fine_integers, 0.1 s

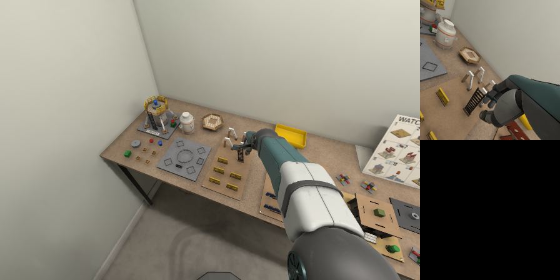R 100 689 140, -3 1 -100, 13 99 0, 15, tips 15 32 124, 24 62 126, 6 62 126. Base. Head 91 50. Camera -61 250 732, -1 64 -77, 100 1 0
10034,68857,13961,-1982,-31020,-60,1463,1510,3213,12421,2417,6157,12566,648,6194,12575,0,0,0,15806,8740

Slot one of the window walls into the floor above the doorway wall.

10030,68862,13953,-1975,-31019,-56,1424,1461,3248,12488,2423,6171,12570,651,6188,12578,-8,0,-135,15787,8740
